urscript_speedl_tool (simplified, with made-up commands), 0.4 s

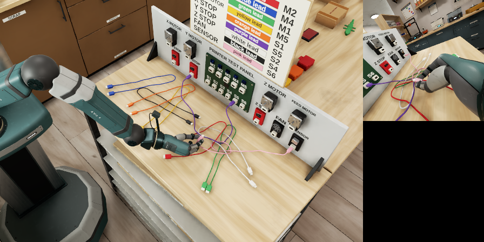R 55 965 674, 74 39 54, 59 0 -81, 1, tips 16 34 125, 17 56 126, 7 45 64. Base. Camera 1009, -1 78 62, 100 1 0

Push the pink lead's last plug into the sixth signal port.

speedl(in_tool([0.165, -0.020, 0.139, 0.15, -0.02, -0.08]), a=5)
rq_move(255)
set_thumb([0.000, 0.000, 0.000])
set_index([0.000, 0.000, 0.000])
set_middle([0.000, 0.000, -0.003])
set_base([0.000, 0.000, 0.000])
